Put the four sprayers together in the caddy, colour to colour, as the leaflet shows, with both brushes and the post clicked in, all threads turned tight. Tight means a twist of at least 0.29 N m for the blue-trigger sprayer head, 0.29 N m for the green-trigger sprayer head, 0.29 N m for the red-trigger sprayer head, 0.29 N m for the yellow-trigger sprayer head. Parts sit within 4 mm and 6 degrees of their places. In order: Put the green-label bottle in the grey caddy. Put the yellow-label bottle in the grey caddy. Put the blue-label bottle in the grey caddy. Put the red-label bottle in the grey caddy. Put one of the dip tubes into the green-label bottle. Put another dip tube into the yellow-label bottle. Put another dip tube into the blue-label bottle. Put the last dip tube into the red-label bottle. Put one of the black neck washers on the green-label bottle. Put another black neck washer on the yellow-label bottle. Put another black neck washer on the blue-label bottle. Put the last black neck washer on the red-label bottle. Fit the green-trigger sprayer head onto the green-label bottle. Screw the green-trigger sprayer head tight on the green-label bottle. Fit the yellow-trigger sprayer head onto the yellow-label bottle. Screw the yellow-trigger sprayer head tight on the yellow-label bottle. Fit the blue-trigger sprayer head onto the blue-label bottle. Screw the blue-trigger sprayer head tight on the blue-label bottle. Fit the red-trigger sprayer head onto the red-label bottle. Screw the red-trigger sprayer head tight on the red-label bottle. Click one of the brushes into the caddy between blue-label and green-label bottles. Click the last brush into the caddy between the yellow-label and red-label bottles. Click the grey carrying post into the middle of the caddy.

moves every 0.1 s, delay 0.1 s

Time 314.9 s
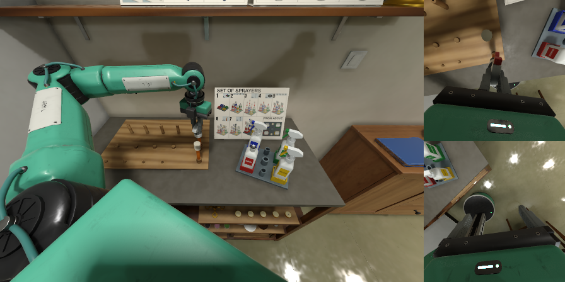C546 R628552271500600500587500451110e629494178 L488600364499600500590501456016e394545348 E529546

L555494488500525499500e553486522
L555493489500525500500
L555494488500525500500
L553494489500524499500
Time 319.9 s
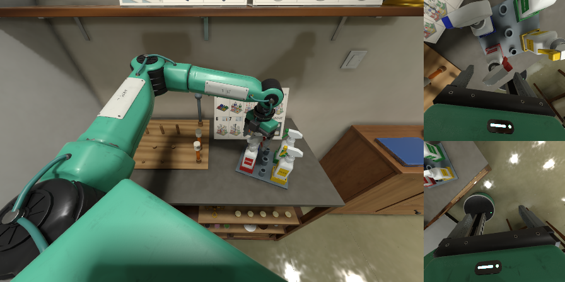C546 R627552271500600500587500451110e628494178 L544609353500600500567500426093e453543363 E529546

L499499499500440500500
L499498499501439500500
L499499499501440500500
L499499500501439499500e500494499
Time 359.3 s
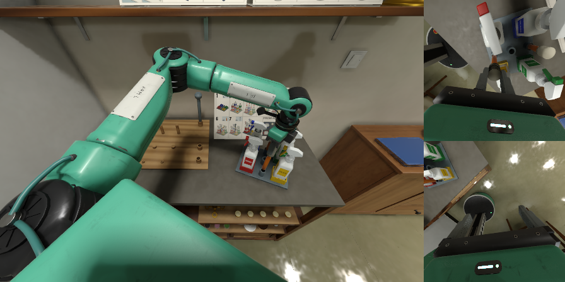C546 R627552271500600500587500451110e628494178 L560610342500600500575500566027e471538359 E529546

hold
hold
L500503498
L500508498
L499512498
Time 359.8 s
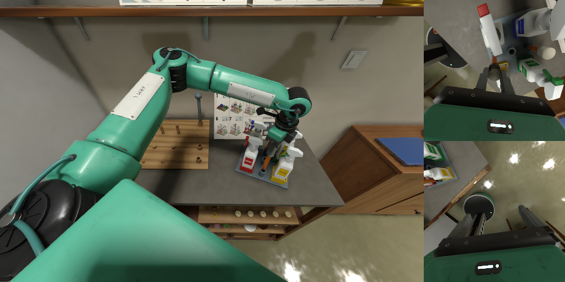C546 R627552271500600500587500451110e628494178 L560611342500600500575500566027e471538359 E529546

L499511499
L498507499
L498502500
hold
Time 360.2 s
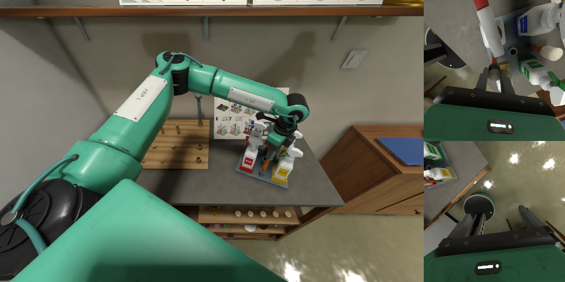C546 R627552271500600500587500451110e628494178 L561615341500600500575500566027e472541359 E529546

hold
L499508499
L499516499
L499519500
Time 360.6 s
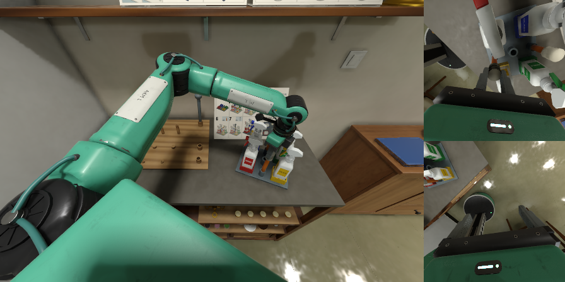C546 R627552271500600500587500451110e628494178 L561618341500600500575500566027e472541360 E529546

L499515500
L499509499
hold
hold
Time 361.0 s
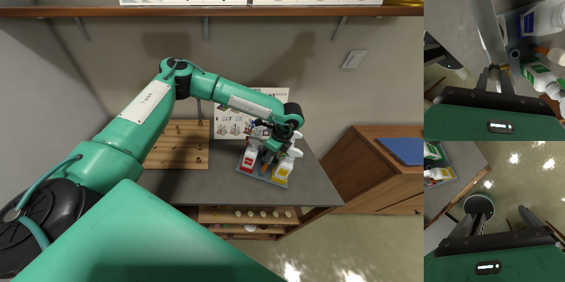C546 R627552271500600500587500451110e629494178 L561623341500600500575500566027e473545360 E529546

hold
L499502500500500500513
hold
L498501500
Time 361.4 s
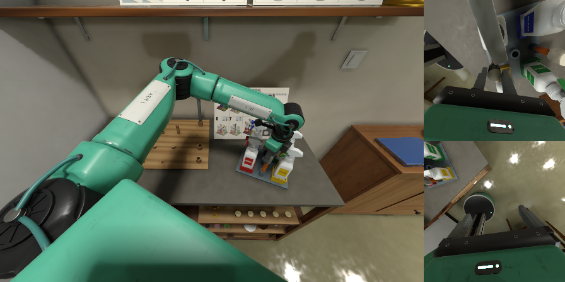C546 R627552271500600500587500451110e629494178 L561623341499600500575500566040e473545360 E529546

hold
hold
hold
hold
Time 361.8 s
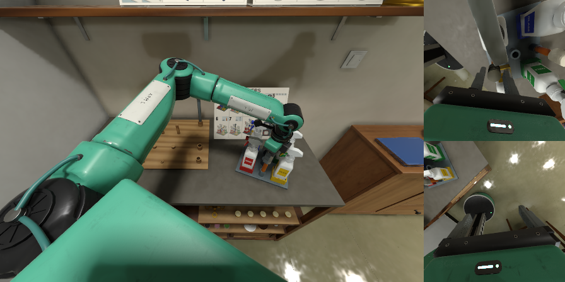C546 R627552271500600500587500451110e628494178 L561623341500600500575500566040e473545360 E529546

hold
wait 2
L499490499
L499480499
L499470500
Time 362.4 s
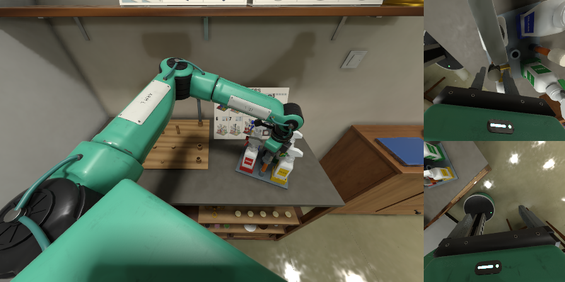C546 R627552271500600500587500451110e628494178 L561622341500600500575500566040e473544360 E529546

L497464500
L494455503e491478498
L488451508500499500505e485475498
L476461519e474482501
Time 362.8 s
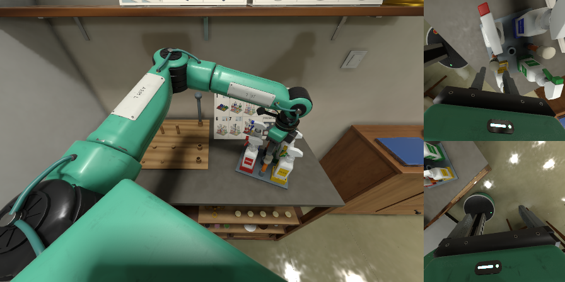C546 R627552271500600500587500451110e628494178 L560607342500600501575500566040e470537359 E529546

L465474529499498500504e463491504
L458487536499497500500
L456493539500496500504
L457495538500496500500
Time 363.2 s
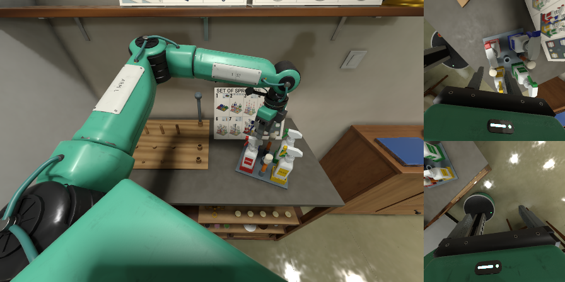C546 R627552271500600500587500451110e628494178 L548596353500600500573500568049e456532361 E529546

L457495538500497500504
L458495538500497500500e464501498
L457495540500497501504e466502497
L459494540500497500500e469505497
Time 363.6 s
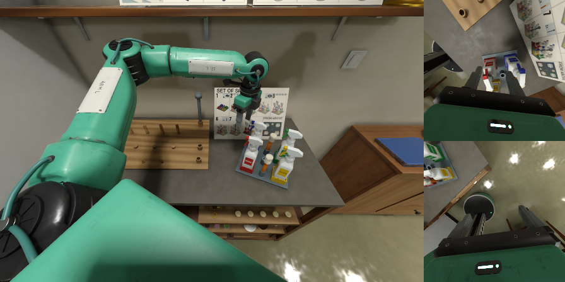C546 R627552271500600500587500451110e629494178 L531594369500600500569500572057e438533361 E529546

L459495540500497500504e473506497
L460495540501496500500e475504496
L460495540501496501503e479504496
L461495541500497500500e482504496
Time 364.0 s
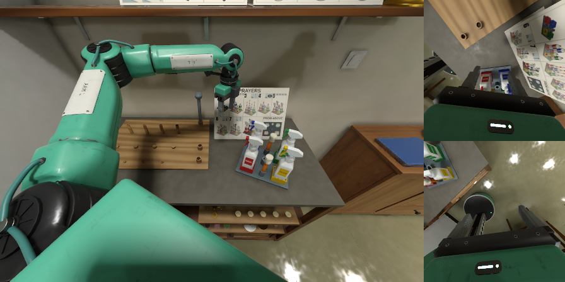C546 R627552271500600500587500451110e629494177 L514592386500600500566500575065e425535359 E529546

L461495542500497500500
L462494543500497500500
L464494543500497500500
L466495544501496500500
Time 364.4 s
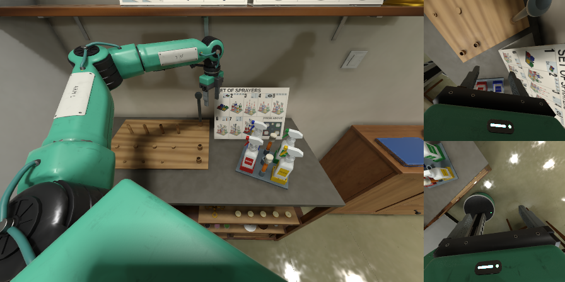C546 R627552271500600500587500451110e629494178 L498590404500600500562500578068e418537357 E529546

L469495545501496500500
L473495544501497500500
L479496542501498500500
L486502537501498501500
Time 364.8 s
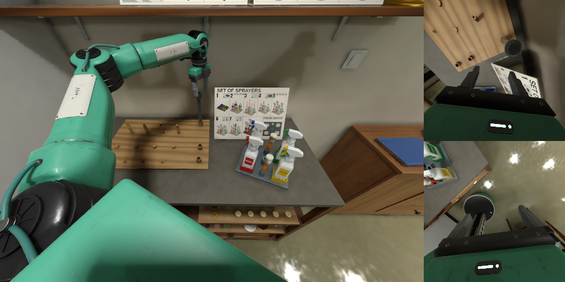C546 R628552271500600500587500451110e629494177 L485588423501600500558500581068e419538358 E529546

L492507530500498501500
L497509517e518503504
L499508506
L500504499
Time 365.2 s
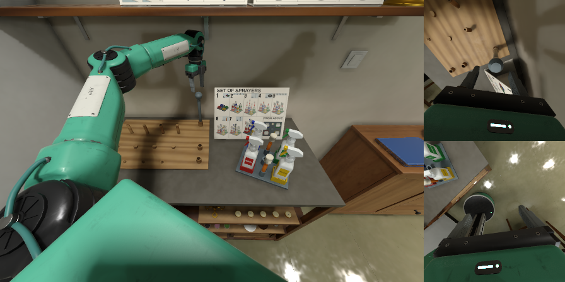C546 R627552271500600500587500451110e629494177 L481591436500600499556501583068e427540360 E529546

hold
hold
hold
hold
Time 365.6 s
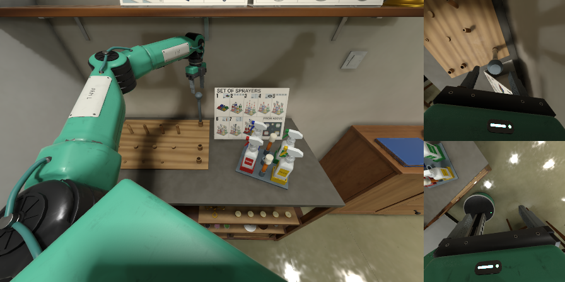C546 R627552271500600500587500451110e629494177 L481593436500600500556501583068e427540360 E529546

hold
L501499498
hold
hold
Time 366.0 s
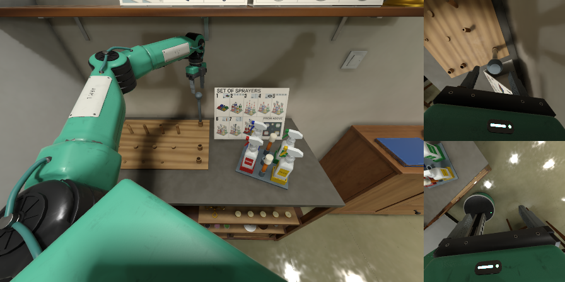C546 R627552271500600500587500451110e629494177 L481593436500600500556500583068e427540360 E529546

hold
L500513499
L501526500
L500530500
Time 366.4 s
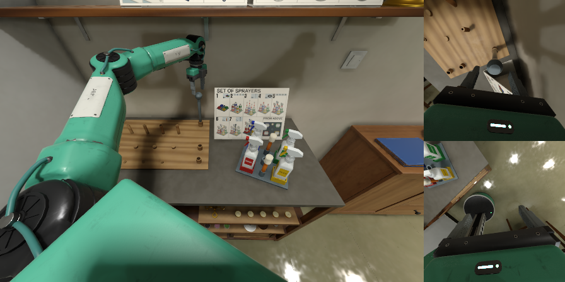C546 R627552271500600500587500451110e629494178 L481596436500600500556500583068e427541361 E529546

L500523499
L500513498
hold
hold
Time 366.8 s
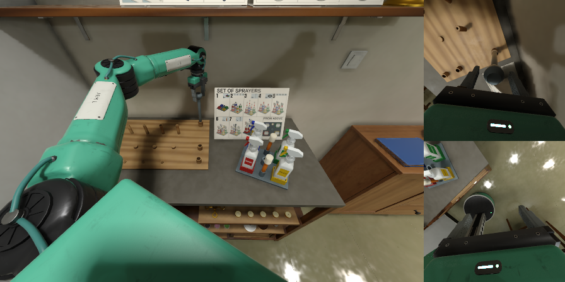C546 R627552271500600500587500451110e629494177 L482605436500600500556501583068e427546361 E529546

L499498499501500500460
L499499499501500500460
L499499499500500500460
L499499499500500500460
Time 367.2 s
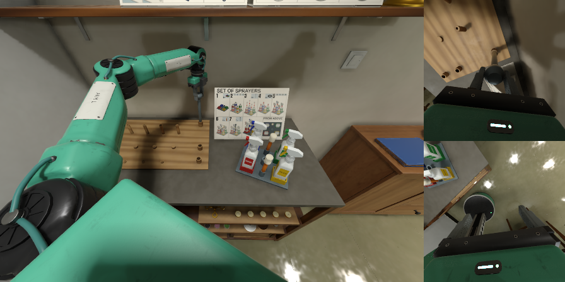C546 R627552271500600500587500451110e629494177 L482605436500600500556500583042e426546361 E529546

L499499499500500500490
L499499499500500500490
L500499499500500500490
hold
hold
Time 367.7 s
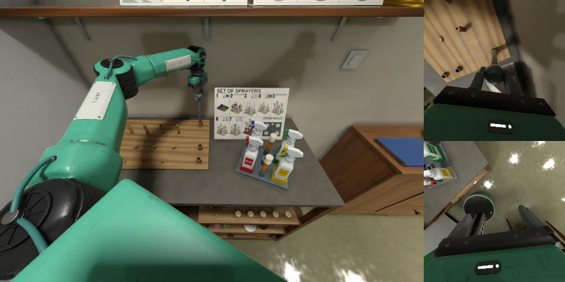C546 R627552271500600500587500451110e629494177 L482605436499600500556500583042e427546361 E529546

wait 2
L499490499
L499480498
L499469498
L500465495
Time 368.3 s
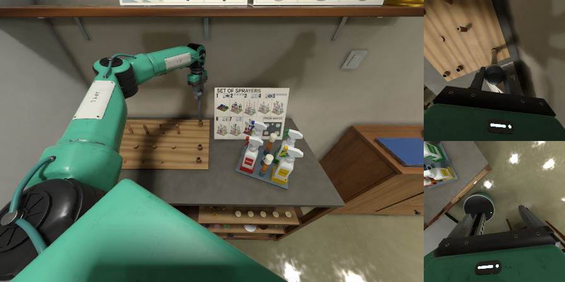C546 R627552271500600500587500451110e629494177 L481601436500600500556500583042e427544361 E529546

L502466481
L504473463e478485491
L506484450
L510494444
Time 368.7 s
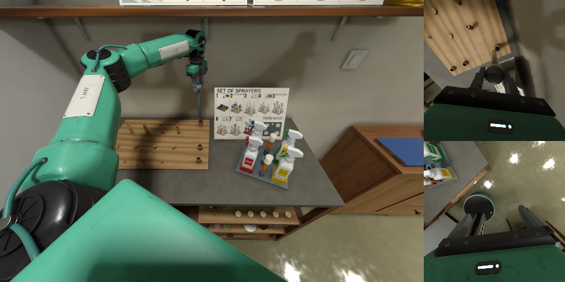C546 R627552271500600500587500451110e629494177 L482588429499600501556500583042e421538358 E529546

L516500443
L522502444
L528502447
L533502448e506494501
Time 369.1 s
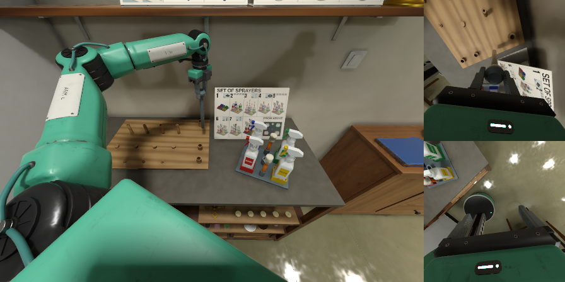C546 R628552271500600500587500451110e629494178 L489587407500600501557499582042e412536355 E529546

L538502452
L542502457
L546502462
L549501467500500500500
